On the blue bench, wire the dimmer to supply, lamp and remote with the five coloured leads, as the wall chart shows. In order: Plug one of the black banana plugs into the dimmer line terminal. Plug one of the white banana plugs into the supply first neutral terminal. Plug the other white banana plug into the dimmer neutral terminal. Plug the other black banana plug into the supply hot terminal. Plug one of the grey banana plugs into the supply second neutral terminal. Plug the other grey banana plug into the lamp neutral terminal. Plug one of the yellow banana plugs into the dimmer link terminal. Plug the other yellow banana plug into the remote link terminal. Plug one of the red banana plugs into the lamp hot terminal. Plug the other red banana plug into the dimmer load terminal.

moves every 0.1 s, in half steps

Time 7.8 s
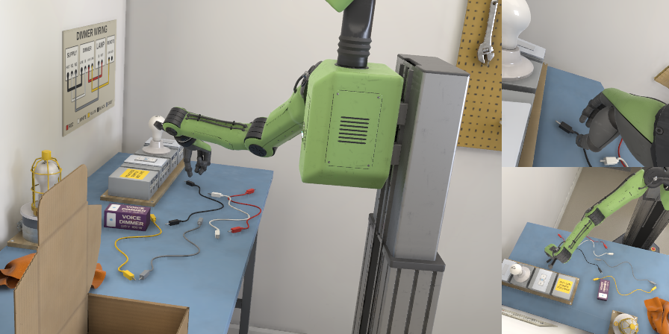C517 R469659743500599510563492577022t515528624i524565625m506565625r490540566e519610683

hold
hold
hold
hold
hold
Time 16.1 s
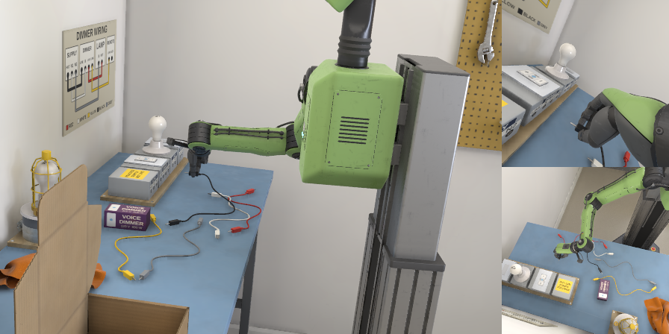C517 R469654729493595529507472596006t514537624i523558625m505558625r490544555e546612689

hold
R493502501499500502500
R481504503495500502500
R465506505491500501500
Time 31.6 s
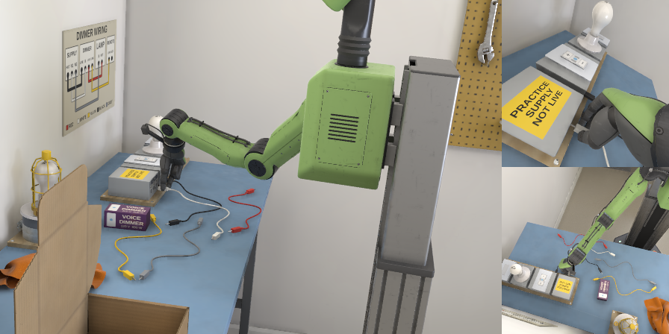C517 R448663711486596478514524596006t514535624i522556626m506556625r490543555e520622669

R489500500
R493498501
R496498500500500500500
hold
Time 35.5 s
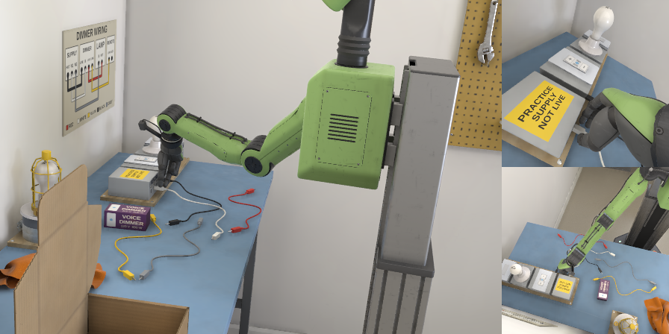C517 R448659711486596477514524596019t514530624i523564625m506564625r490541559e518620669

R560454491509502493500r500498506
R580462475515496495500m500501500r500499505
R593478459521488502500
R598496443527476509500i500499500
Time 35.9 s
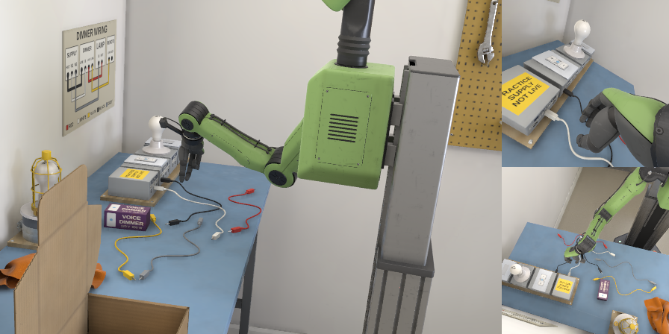C517 R466652705487599490509511599021t514529624i523566625m506565625r490540565e534627671

R597506434528464516500
R590514430526454520500r500500501
R583516431523448518500
R579516431519442512500
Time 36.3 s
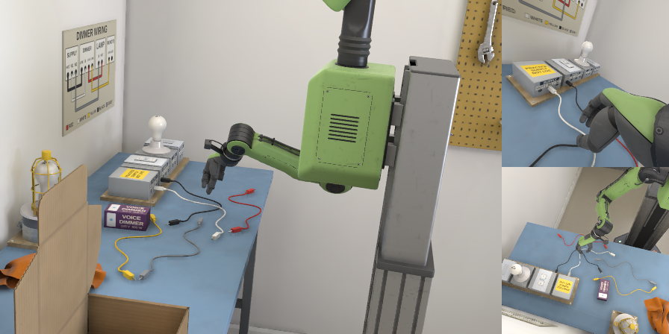C517 R485654691476597503474491596021t514529624i523565625m506565625r490540566e571630674

R579516431513436505500
R579516431510434496500
R579516431505436487500
R573516435501442481500
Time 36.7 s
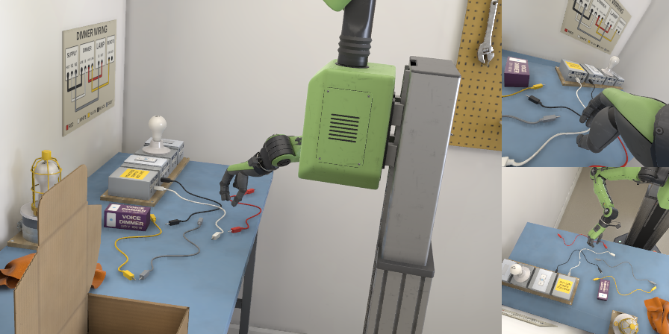C517 R501657677480598499432487572021t514529624i523565625m506565625r490540566e595606687

R565516443499450478500
R551512456500462480500
R534508471499476487500
R520504484499488493500
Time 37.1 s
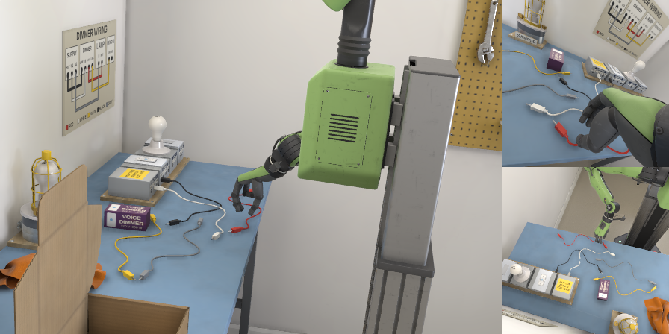C517 R511659668493600495416497553021t514529624i523565625m506565625r490540566e594588697

hold
R502500501499498497500
hold
hold
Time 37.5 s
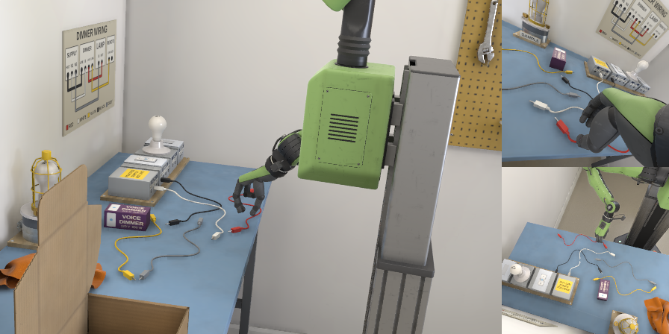C517 R512659668494600494415498552021t514529624i523565625m506565625r490540566e591584699

hold
B500500506
B500500520
B500500539
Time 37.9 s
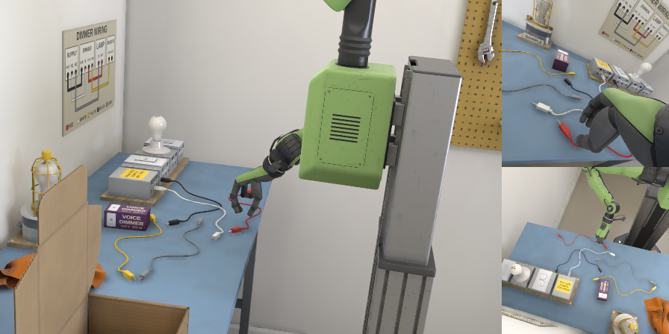C517 R510659667494600494414498550021t514529624i523565625m506565625r490540566e588584700

B500500552
R498500499500500500500 B500500556
B500500551
B500500537
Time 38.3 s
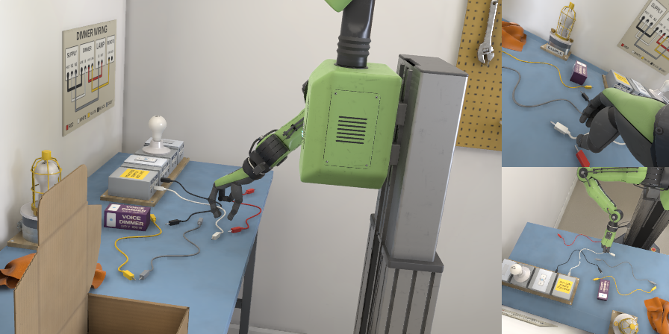C517 R495659655496600493406498535021t514529624i523565625m506565625r490540566e569584702

B500500518
hold
hold
hold
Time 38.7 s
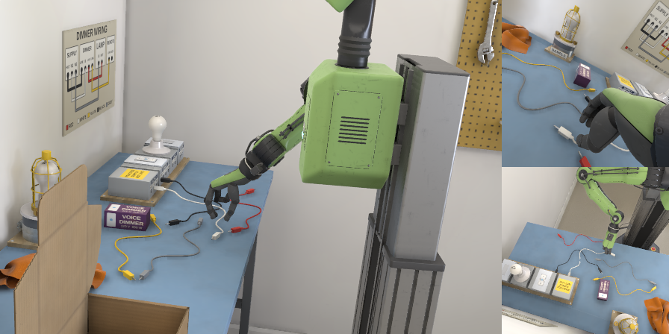C517 R494659654496600493406498533021t514529624i523565625m506565625r490540566e565584702

hold
hold
R500500500
R499500502502502501500
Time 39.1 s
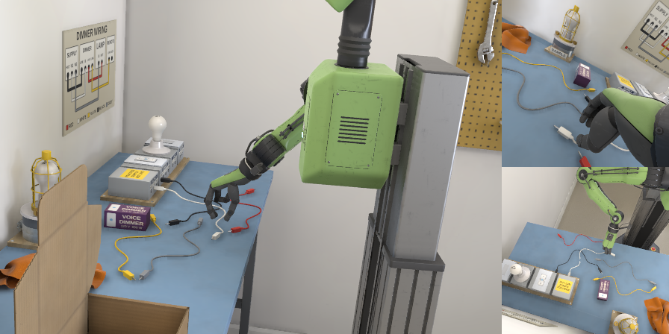C517 R494659654496600493406498533021t514529624i523565625m506565625r490540566e565584702

hold
hold
hold
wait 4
R501500498
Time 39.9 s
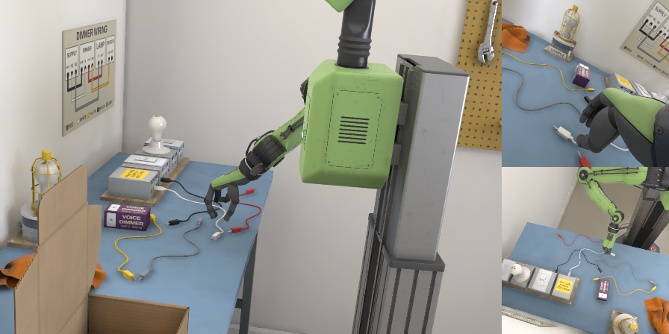C517 R494659654495600494406498534021t514529624i523565625m506565625r490540566e566585701

hold
hold
hold
R500504496499502502500
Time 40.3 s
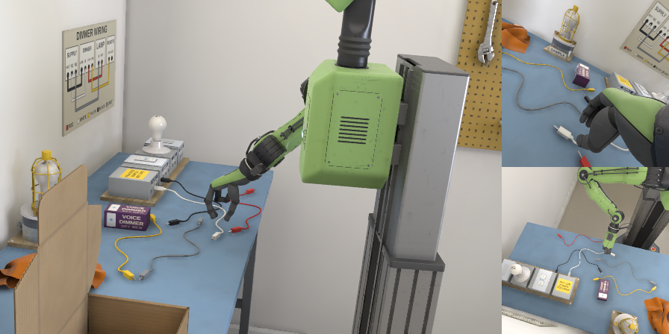C517 R494659654495600494406497534021t514529624i523565625m506565625r490540566e567586701

R499510491497504503500
R498520484498504506500
R494528478500506506500
R493534475
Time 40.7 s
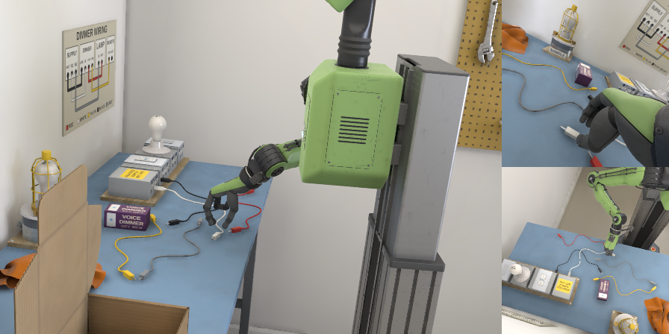C517 R493664650491599493408494538021t514529624i523565625m506565625r490540566e580604689

R494536482
R495530491501500498500
R497518497
R501508498
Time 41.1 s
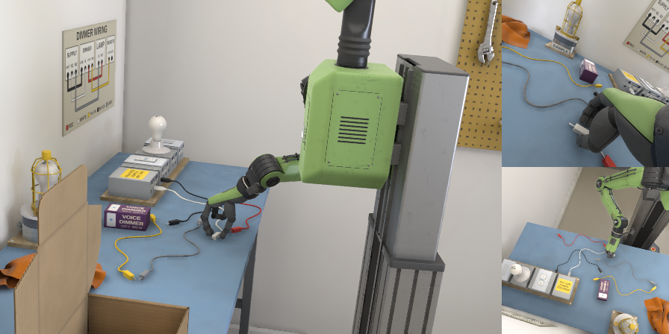C517 R492670648492599493408495538021t514529624i523565625m506565625r490540566e586616676

hold
hold
Rt501498501
Rt501502501i501496500m500496500
hold
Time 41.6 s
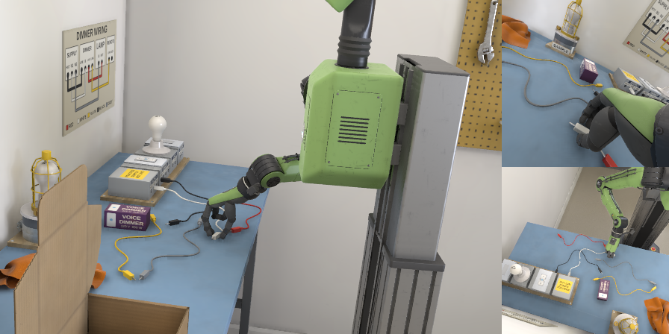C517 R492670648492599493407495538018t515530624i524563625m506563625r490540566e586616676

Rt500504500i500496500m500495500
Rt500505500i500496500m500495500
R497502501t500505500i500496500m500495500
Rt500505500i500496500m500495500
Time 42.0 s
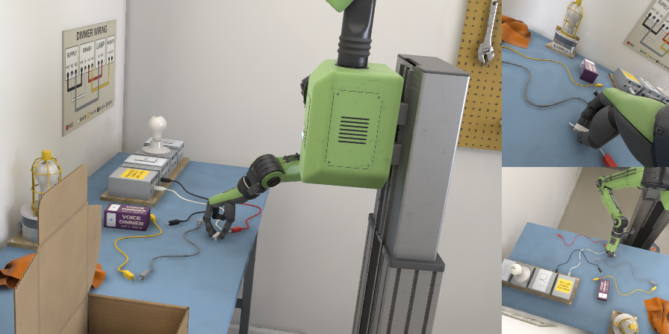C517 R493670648492599493408495538010t515533625i524558625m506558626r490540566e586616676

Rt500501500i500496500m500501500
Rt501507498i499498500m500497499
Rt502517494i498494497m499492496r500501498
Rt503526489i497490495m499487494r500500497
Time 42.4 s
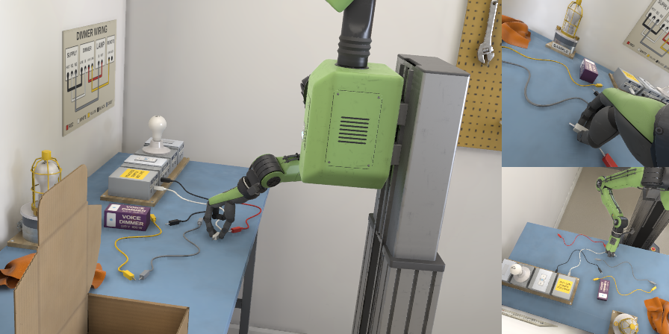C517 R493670648492599493407495538007t515535624i523558625m506557625r490540565e586616676

Rt503528488i498488494m499487493
Rt503526489i498487495r500500497
Rr500500497
Rt502526489
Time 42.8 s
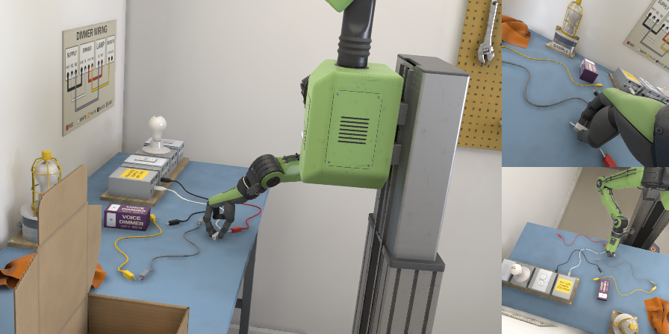C517 R492670648492599493408495538006t515536624i524558625m506557625r490540561e586616676

Rr500501497
R500496500497500501500
R501488503494500504500
R502474505491500505500r500501497
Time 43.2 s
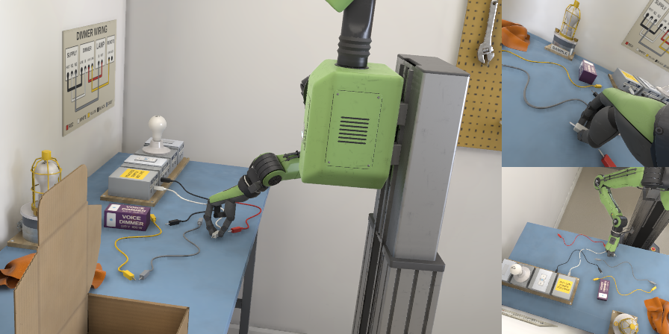C517 R493668649490599490408495538006t515536624i523557625m506557625r490541559e585613679

R499460508488496503500
R492454518494498500500
R488454534507506494500
R484456548516514494500r500501499
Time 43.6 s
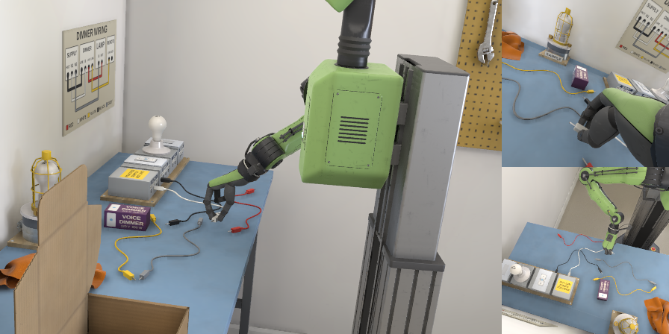C517 R491659653491599488408496539006t515536624i523557625m506557625r490542556e570589699

R480460568525526497500
R475462591531540504500
R473466610529550512500
R471472616526554515500
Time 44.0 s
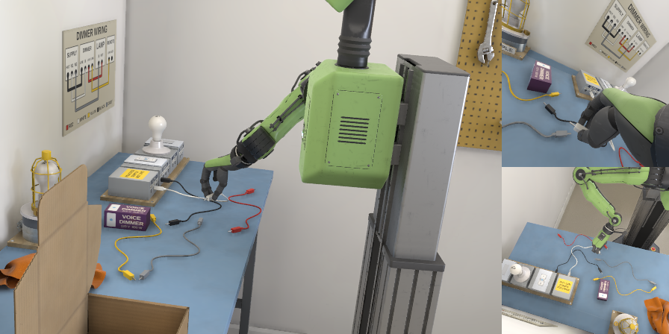C517 R486651676487598513425482564006t515536624i523557625m506557625r490543555e554576704

R470482618523554516500
R470490618517554516500
R467496619513552516500
R467502621509552515500
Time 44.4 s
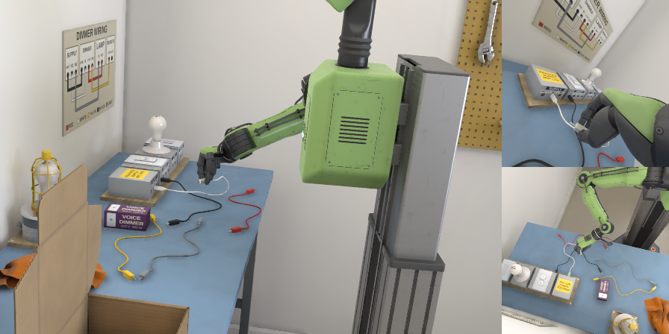C517 R479649701485594530458466584006t515536624i523557625m506557625r490543555e560589701

R467510621504552510500
R469516619501554509500t501525489
R472518614498550506500
R474518604495542502500
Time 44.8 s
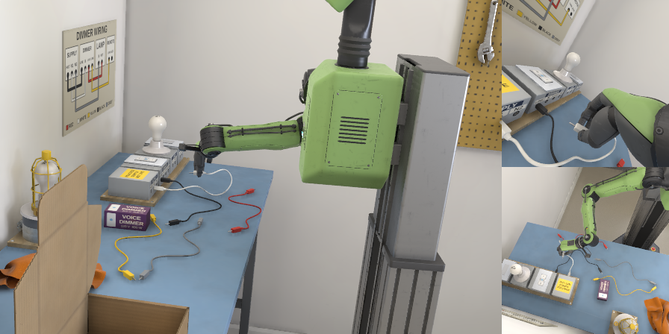C517 R473653727493594534494465594006t515536624i523557625m506557625r490543555e554606694

R481516577493530501500
R491510548496520500500
R497504523
R500502506500502500500
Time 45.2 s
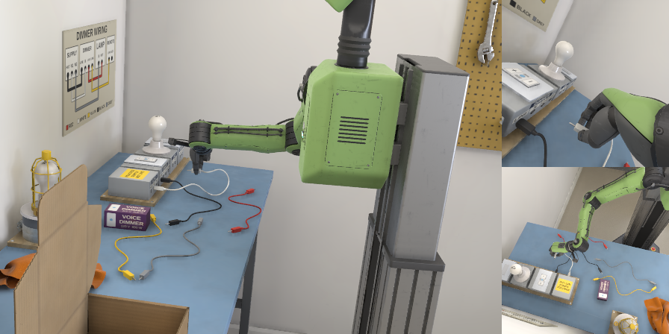C517 R471654736497595532506468595006t514536624i523557625m506557625r490543555e545610690

hold
hold
hold
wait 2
R491502501497502501500
